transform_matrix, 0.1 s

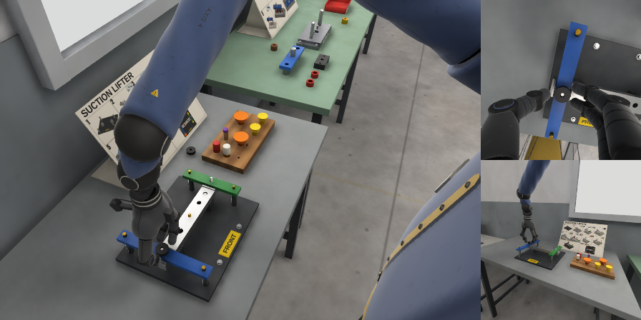R 610 213 108, 0 0 -100, 39 -92 0, 37, tips 0 -30 176, 15 29 178, -15 29 178. Base. Camera 180 466 856, 43 -56 -71, -79 -61 0
matrix: 0.920 0.391 0.001 0.610 0.391 -0.920 -0.001 0.213 0.001 0.001 -1.000 0.108; gripper: 0.037; thumb: 0.000 -0.030 0.176; index: 0.015 0.029 0.178; middle: -0.015 0.029 0.178
base: 0.000 0.000 0.000

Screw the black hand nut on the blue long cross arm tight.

matrix: 0.671 0.742 0.006 0.609 0.742 -0.671 0.007 0.212 0.009 0.000 -1.000 0.109; middle: -0.015 0.028 0.178
